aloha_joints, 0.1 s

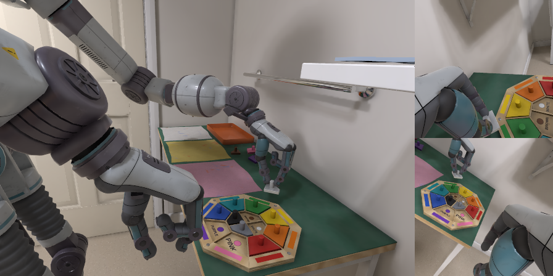R joints -31 82 -11 140 3 -52 81, 331 -342 861, -1 1 -100, 100 -1 -1, 14, tips 22 33 153, 23 82 155, 9 54 93. L joints 49 20 -60 87 50 -50 6, 656 -126 818, -8 -19 -98, -68 73 -9, 0, tips 22 -43 153, 25 -71 155, 9 -56 78. Torso joints 558. Base. Camera 302 -633 1128, 28 91 -31, 96 -29 3
[0.851, 0.353, -1.044, 1.512, 0.866, -0.874, 0.107, 0.00, 0.022, -0.043, 0.153, 0.025, -0.071, 0.155, 0.009, -0.056, 0.078, -0.534, 1.431, -0.193, 2.443, 0.058, -0.905, 1.413, 0.12, 0.022, 0.033, 0.153, 0.023, 0.082, 0.155, 0.009, 0.054, 0.093, 0.558, 0.000, 0.000, 0.000]

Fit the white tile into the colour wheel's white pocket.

[0.886, 0.339, -1.088, 1.493, 0.984, -0.874, -0.051, 0.00, 0.024, -0.055, 0.150, 0.026, -0.059, 0.151, 0.009, -0.056, 0.078, -0.537, 1.433, -0.190, 2.443, 0.056, -0.904, 1.417, 0.12, 0.022, 0.033, 0.153, 0.023, 0.082, 0.155, 0.009, 0.054, 0.093, 0.558, 0.000, 0.000, 0.000]
